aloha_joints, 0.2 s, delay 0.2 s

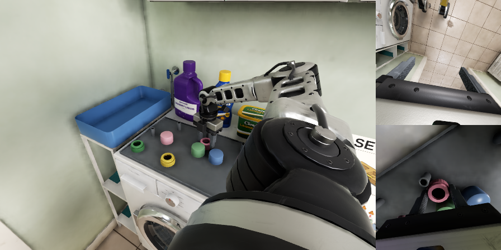R joints 102 95 -128 75 -84 64 87, 277 -633 29, 0 0 -100, -95 31 0, 53. L joints 152 29 -120 90 -39 97 -130, 379 140 451, 0 0 -100, 0 100 0, 110. Torso joints 472. Base. Head -63 34. Camera 80 -79 514, 37 -74 -56, -89 -45 0
[2.646, 0.501, -2.095, 1.575, -0.680, 1.694, -2.266, 1.00, 1.780, 1.662, -2.242, 1.308, -1.462, 1.116, 1.514, 0.48, 0.472, 0.000, 0.000, 0.000, -1.101, 0.600]

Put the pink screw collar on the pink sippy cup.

[2.646, 0.501, -2.095, 1.575, -0.680, 1.694, -2.266, 1.00, 1.824, 1.756, -2.032, 1.388, -1.571, 1.348, 1.519, 0.36, 0.472, 0.000, 0.000, 0.000, -1.101, 0.600]
